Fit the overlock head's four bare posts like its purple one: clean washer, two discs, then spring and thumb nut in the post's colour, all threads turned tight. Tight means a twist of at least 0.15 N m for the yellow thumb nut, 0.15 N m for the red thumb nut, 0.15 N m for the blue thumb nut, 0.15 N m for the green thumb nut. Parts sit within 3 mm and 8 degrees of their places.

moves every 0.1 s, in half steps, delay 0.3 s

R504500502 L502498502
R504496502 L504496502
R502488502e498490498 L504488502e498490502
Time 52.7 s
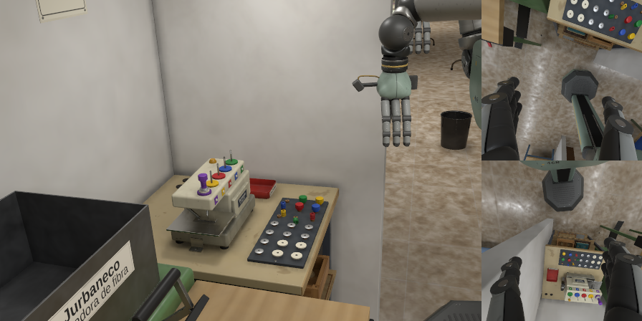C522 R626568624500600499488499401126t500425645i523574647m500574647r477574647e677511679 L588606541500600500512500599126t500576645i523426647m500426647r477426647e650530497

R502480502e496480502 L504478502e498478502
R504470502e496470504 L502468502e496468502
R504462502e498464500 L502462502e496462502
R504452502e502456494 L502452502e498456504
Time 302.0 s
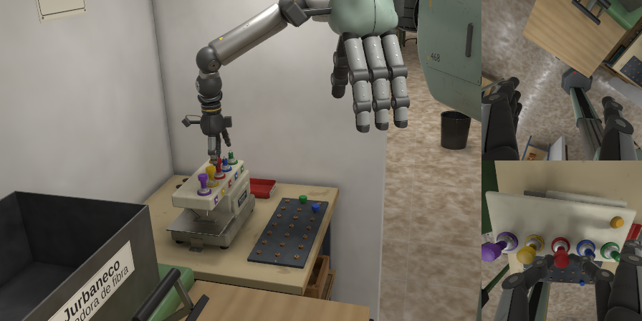C522 R473642608500600502519498598019t500480645i523595636m500517646r477595636e540535606 L537547406501600500484500599126t500576645i523426647m500426647r477426647e609471380

R504498501500606502500i500495503r500493504
R504498499500608500500i500495503m500477490r500493504
R504498499500606500500r500493504
R504498499500606500500i500496502r500493503
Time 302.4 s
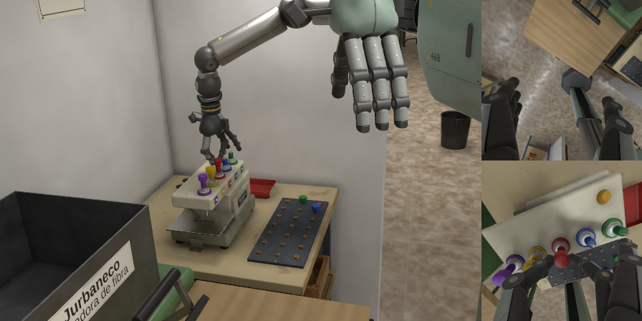C522 R474642609501600501574498567019t500480644i523589640m500517646r477587640e540539607 L537547406501600500484500599126t500576645i523426647m500426647r477426647e609471380

R504498499500606502500
R504498499500606502500
R504498499500606500500i500497501
R504498499500606500500
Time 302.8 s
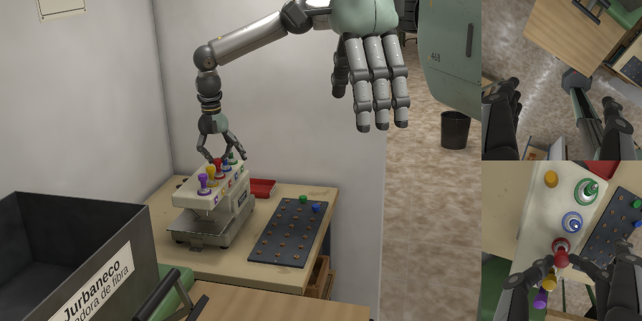C522 R474642609502600500600498493019t500480644i523584643m500517646r477579644e541543608 L537547406501600500484500599126t500576645i523426647m500426647r477426647e609471380

R504498499500606500500i500497501
R504498499500608500500i500497501
R504498499500608500500
R504498497500606500500
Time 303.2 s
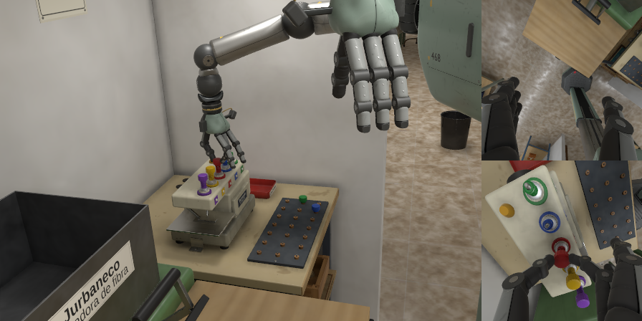C522 R474642609501600498565498424019t500480644i523580644m500517646r477577645e543546609 L537547406501600500484500599126t500576645i523426647m500426647r477426647e609471380

R504498497502606500500e504500499
R504498497502606500500
R504498497500606500500
R504498499500608502500
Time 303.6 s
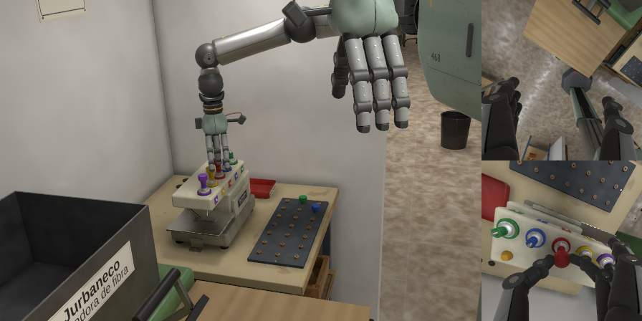C522 R474642608500600497490497401019t500480644i523578645m500517646r477577645e544548611 L537547406501600500484500599126t500576645i523426647m500426647r477426647e609471380

R504500499500606500500e500508498
R504500499500606500500
R504498497502608500500
R504500499500608500500
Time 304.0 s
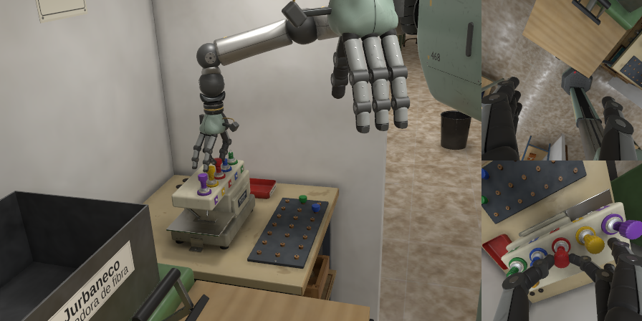C522 R474642608498600499421497438019t500480644i523578645m500518646r477577645e546550612 L537547406501600500484500599126t500576645i523426647m500426647r477426647e609471380

R502500500500606500500
R504498499500606498500
R504500499500608498500
R504500499500600500500t500511496m500481493
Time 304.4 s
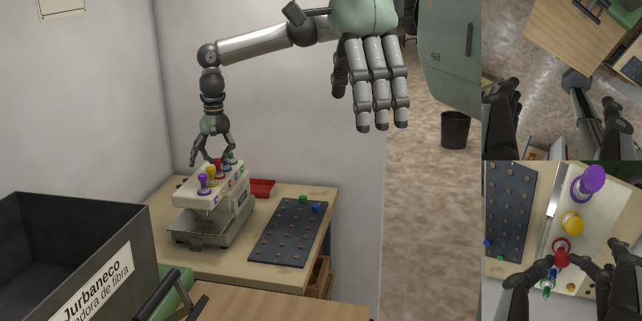C522 R474642608497600500401497514019t500481644i523578645m500518646r477577645e546552611 L537547406501600500484500599126t500576645i523426647m500426647r477426647e609471380

R504500499500576500500t500504499m500493498e490504490
R504500499500546500500t500499500m500501500
R506500497500492500500
R506500497500442500500t500499500
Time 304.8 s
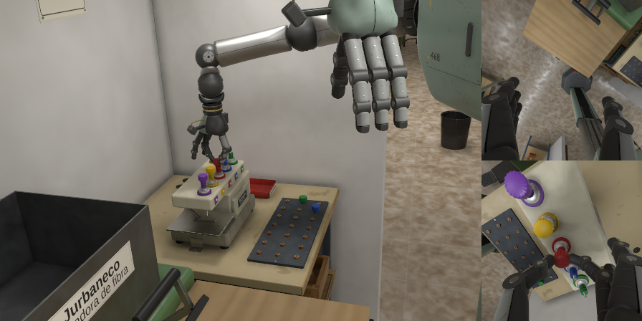C522 R473642608498600501438498579019t500480644i523578645m500518646r477577645e545554610 L537547406501600500484500599126t500576645i523426647m500426647r477426647e609471380

R506498499500412500500t500499500m500500499
R504498497500400500500t500497500i500502499m500502500r500502499
R504498497500392500500t500494500i500509495m500504500r500509495
R504496497500392500500t500496500i500516491m500504500r500514493
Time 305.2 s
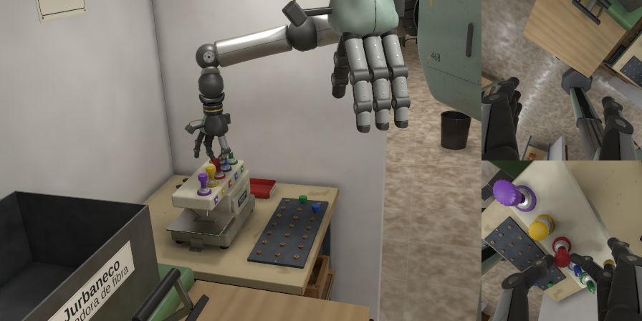C522 R474643608498600501426498567024t500479645i523578645m500521647r477577645e546554611 L537547406501600500484500599126t500576645i523426647m500426647r477426647e609471380

R504496497500392500500i500517490r500518490e493482497
R506496499500394500500t500499500m500501500r500513492
R504496501500394500500i500509493r500511492
R504498501500392500500i500507494r500507494
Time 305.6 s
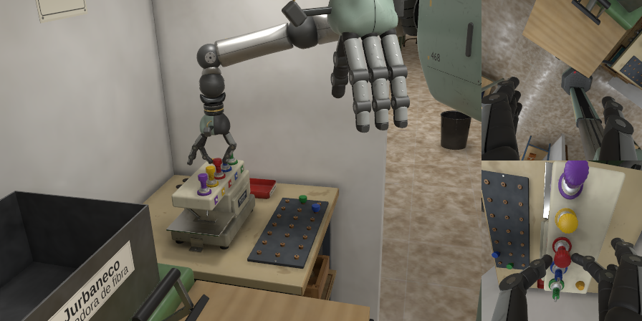C522 R474643608498600500400498493032t500475645i523588639m500524647r477587640e546551611 L537547406501600500484500599126t500576645i523426647m500426647r477426647e609471380

R502498502500392500500
R504498501500394500500i500504497
R502496502500394500500r500503498
R502496502500394500500
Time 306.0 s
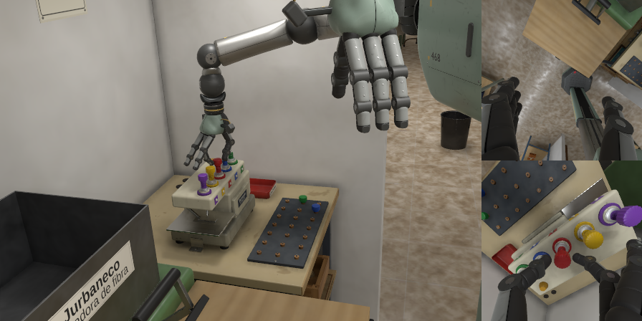C522 R475643608498600499436498423033t500474645i523600631m500525647r477601631e545548611 L537547406501600500484500599126t500576645i523426647m500426647r477426647e609471380

R502496500500392500500r500502498
R502498500500392500500e487482486
R500498500500394500500
R500496500500394500500
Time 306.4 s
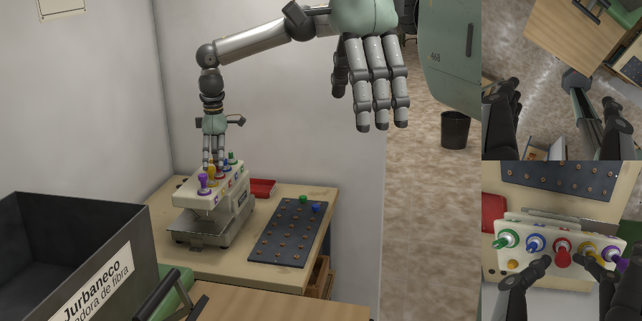C522 R475643609500600498511498401033t500474645i523603629m500525647r477602630e543546610 L537547406501600500484500599126t500576645i523426647m500426647r477426647e609471380

R502496500500394500500
R502496500500394500500
R502498498500392500500
R500498498500392500500
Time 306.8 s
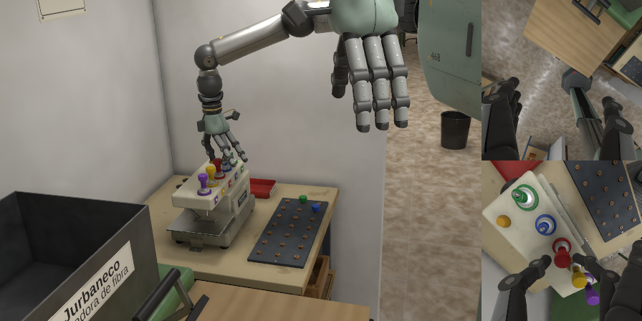C522 R474643609501600499579498439033t500474645i523603629m500525647r477603629e541543608 L537547406501600500484500599126t500576645i523426647m500426647r477426647e609471380

R502498498500394500500
R502496498500394500500
R502496498500394500500
R501498496500392500500t500501500m500498500
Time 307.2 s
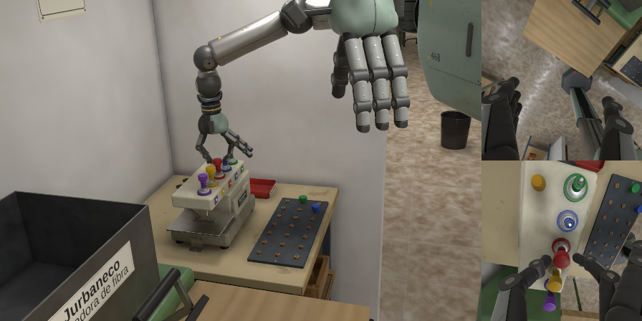C522 R474643609502600500599498516033t500474645i523603629m500525647r477602629e540540607 L537547406501600500484500599126t500576645i523426647m500426647r477426647e609471380

R501498496500392500500t500505500m500495500
R504496497500398500500
R504496497500416500500t500505500m500495500
R504498499500442500500t500505500m500495500
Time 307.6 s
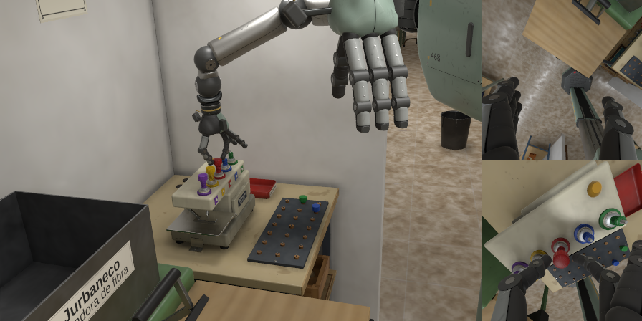C522 R474643608501600502557498582032t500474645i523603629m500524647r477602629e539536606 L537547406501600500484500599126t500576645i523426647m500426647r477426647e609471380

R504498499500468500500t500499500m500495500
Rt500503499m500496499
Rt500509497i500497503m500487495r500496504
Rt500515494i500494505m500479490r500494505
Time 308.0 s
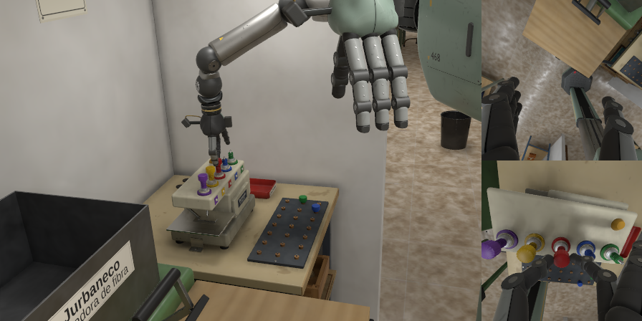C522 R473643608500600502505498600023t500479645i523603629m500519647r477602629e539534606 L537547406501600500484500599126t500576645i523426647m500426647r477426647e609471380

R502498500500504500500t500517494i500494505m500477490r500494505
R502498500500528500500i500494505r500494505
R504498499500556502500i500494505r500494505
R504498501500582502500i500494505r500493505
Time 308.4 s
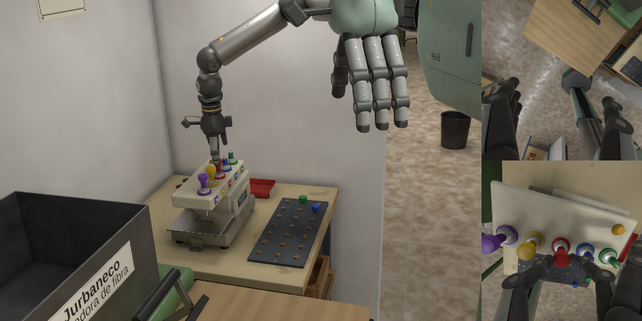C522 R473643608500600502503498600020t500480645i523599632m500517646r477599633e539534606 L537547406501600500484500599126t500576645i523426647m500426647r477426647e609471380

R504498501500600500500i500493505
R504498501500606500500
R504498501500608500500r500495503
R504498501500608500500i500497502r500494503
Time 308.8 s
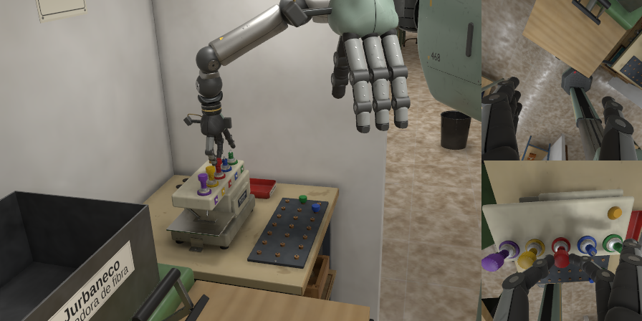C522 R473643608500600502549498587019t500480644i523593637m500517646r477591638e540537607 L537547406501600500484500599126t500576645i523426647m500426647r477426647e609471380

R504498499500610500500
R504498499500608500500m500477490r500495502
R504498499500610500500r500495502
R504498499500610502500r500495503
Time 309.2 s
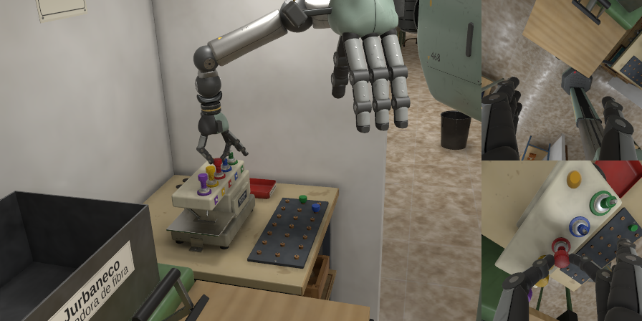C522 R474643609502600500597498524019t500480644i523588640m500517646r477585642e540541607 L537547406501600500484500599126t500576645i523426647m500426647r477426647e609471380

R506498499500610502500
R506498499500608500500
R504500499500610500500
R504500499500608500500
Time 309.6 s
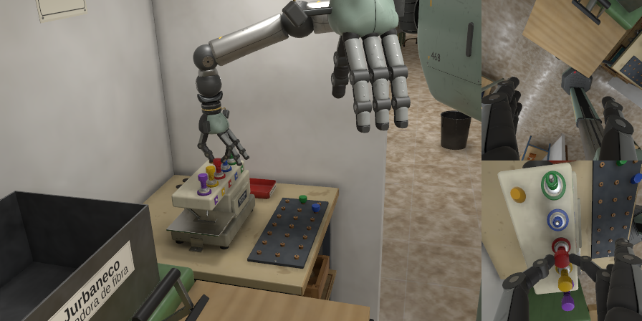C522 R474642609501600499584499445019t500481644i523587641m500518646r477580644e543545609 L537547406501600500484500599126t500576645i523426647m500426647r477426647e609471380

R504498497500608500500e500508500
R504500497500610500500
R504500497500610500500r500501499e500502500
R504500497500608500500
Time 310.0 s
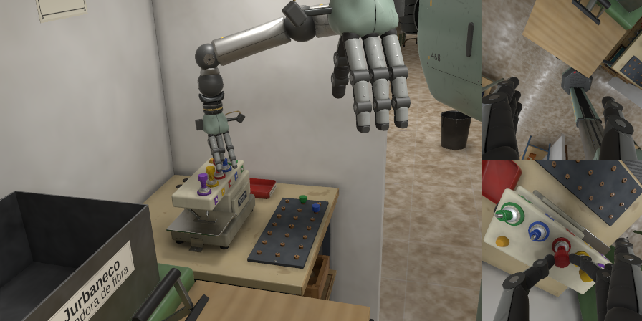C522 R474642609500600498517498401019t500481644i523587641m500518646r477579645e544548610 L537547405501600500484500599126t500576645i523426647m500426647r477426647e609471380

R504500497500608500500
R504500497500608500500r500499500
R504500497500610500500
R504500497500610500500
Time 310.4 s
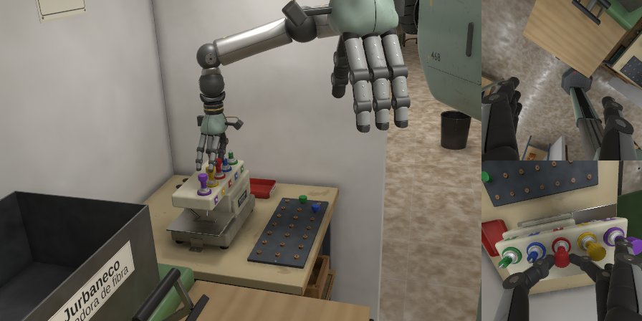C522 R474643608498600498439497421019t500481644i523587641m500518646r477579645e545549611 L537547406501600500484500599126t500576645i523426647m500426647r477426647e609471380

R502500498500610500500e490506492
R502500500500610500500
R502500500500610500500
R504500499500608498500
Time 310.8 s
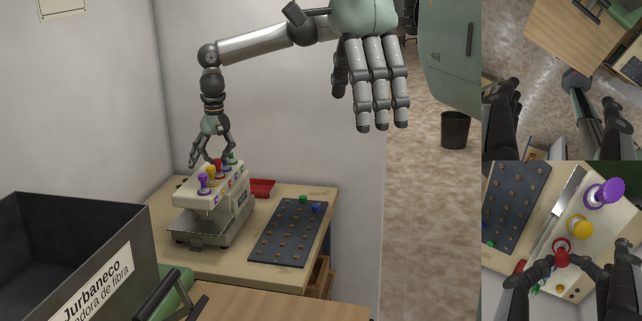C522 R474643608497600500400497491019t500481644i523587641m500518646r477578645e546551611 L537547406501600500484500599126t500576645i523426647m500426647r477426647e609471380

R504500499500604498500t500511496m500482493
R504500499500578500500t500504499m500494498
R504500497500544500500t500499500m500500501
R506500497500492500500m500501500
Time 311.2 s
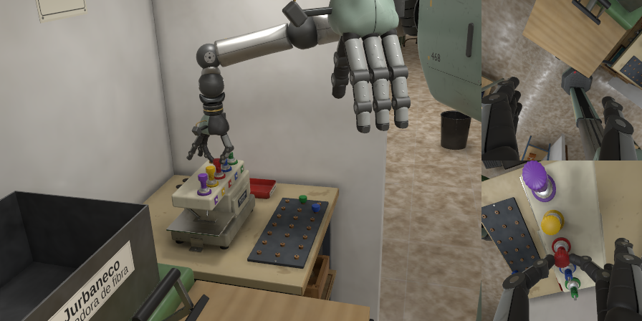C522 R473643608498600501426498567019t500481644i523587641m500518646r477578645e545554610 L537547406501600500484500599126t500576645i523426647m500426647r477426647e609471380

R506500499500442500500t500499500
R504500499500412500500t500499500m500500499
R504498497500398500500t500497500m500501500
R504496497500394500500t500495500m500503500e498482500
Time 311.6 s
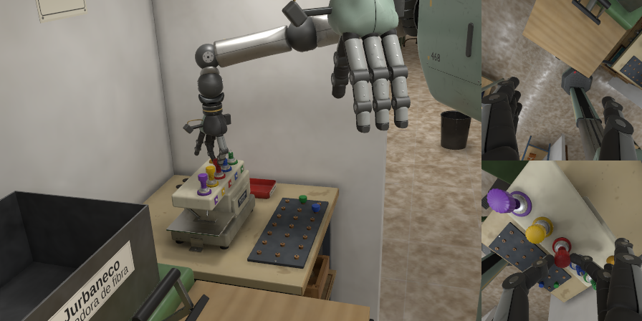C522 R474643608498600501437498578023t500480645i523587641m500521647r477578645e545554610 L537547406501600500484500599126t500576645i523426647m500426647r477426647e609471380

R504496497500392500500
R506496499500394500500t500497500i500501499r500502499
R506498499500392500500i500508494r500512494
R504496501498392500500r500514492
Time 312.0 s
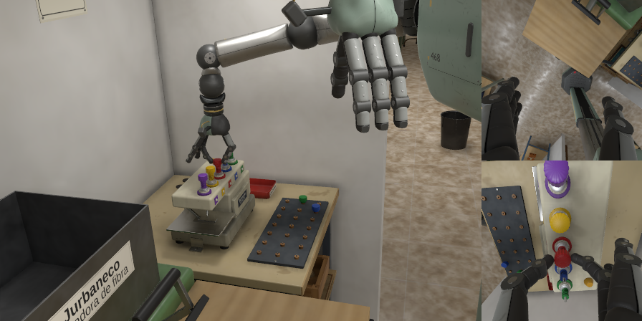C522 R474643608498600500401498513028t500476645i523587641m500523647r477578645e545551611 L537547406501600500484500599126t500576645i523426647m500426647r477426647e609471380

R504498501500394500500i500510492r500514492
R502498502500394500500i500509493r500513491
R502496500500392500500i500508494r500511492
R502496502500394500500r500509493
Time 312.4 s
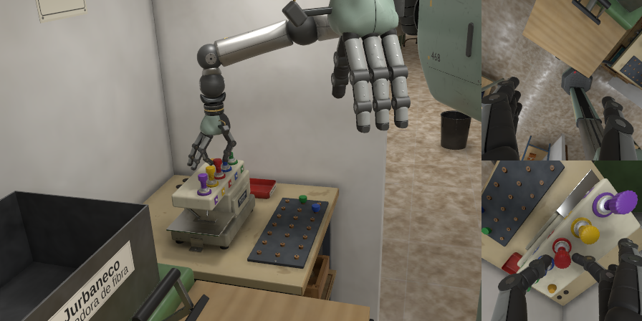C522 R475643608498600498422498437031t500474645i523593637m500524647r477588640e545549611 L537547406501600500484500599126t500576645i523426647m500426647r477426647e609471380

R502496500500392500500e489484488
R502498500500392500500
R502498500500392500500i500501499
R502498500500394500500
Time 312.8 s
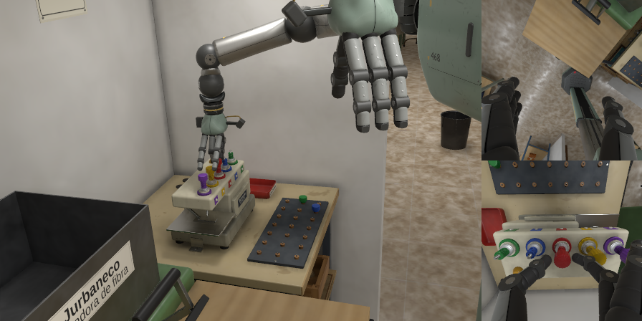C522 R475643609500600498492498400032t500474645i523602630m500524647r477601631e544546610 L537547406501600500484500599126t500576645i523426647m500426647r477426647e609471380

R500496502500394500500
R500496502500394500500
R500498500500392500500e487484486
R502498498500394500500
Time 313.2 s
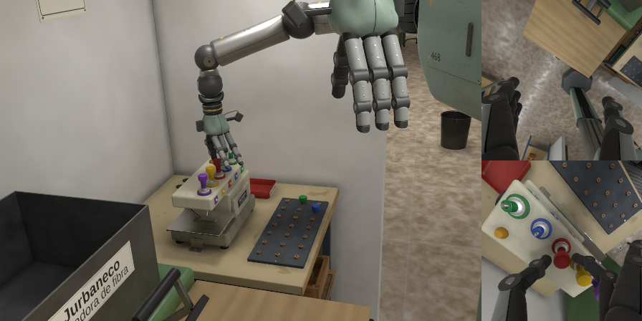C522 R474643609501600499566498425032t500474645i523602630m500524647r477603629e542544608 L537547406501600500484500599126t500576645i523426647m500426647r477426647e609471380

R502496498500392500500
R502496498500394500500
R502496498500392500500
R502498498500394500500
